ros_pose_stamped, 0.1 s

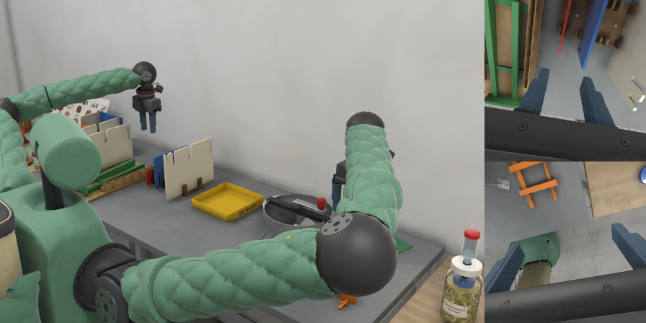R 579 -460 1118, 0 0 -100, 0 -100 0, 110. L 727 533 1062, 0 0 -100, 4 -100 0, 40. Base. Camera -448 -1043 1736, 67 63 -39, 68 -73 -1
right_pose: {position: {x: 0.5789, y: -0.4599, z: 1.1176}, orientation: {x: 1.000, y: 0.000, z: -0.001, w: 0.000}}
right_gripper: {position: 0.1100}
left_pose: {position: {x: 0.7267, y: 0.5333, z: 1.0616}, orientation: {x: -1.000, y: -0.021, z: 0.000, w: 0.001}}
left_gripper: {position: 0.0397}
base: {forward: 0.0000, left: 0.0000, turn_left: 0.000}

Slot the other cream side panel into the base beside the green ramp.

right_pose: {position: {x: 0.5788, y: -0.4602, z: 1.1176}, orientation: {x: 1.000, y: 0.000, z: -0.001, w: 0.000}}
left_pose: {position: {x: 0.7434, y: 0.4827, z: 1.0580}, orientation: {x: -1.000, y: -0.021, z: -0.001, w: -0.001}}
base: {forward: 0.0001, left: 0.0000, turn_left: 0.000}
